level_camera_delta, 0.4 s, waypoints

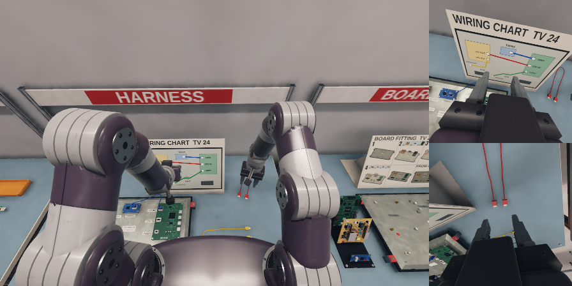R 159 753 403, -5 100 -4, 97 4 -25, 50. L -176 619 392, -7 74 67, 100 5 5, 50. Base. Camera 899, 0 76 65, 100 0 0

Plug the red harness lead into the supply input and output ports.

R473571507479508502500 L499522500500504494500 B500500500
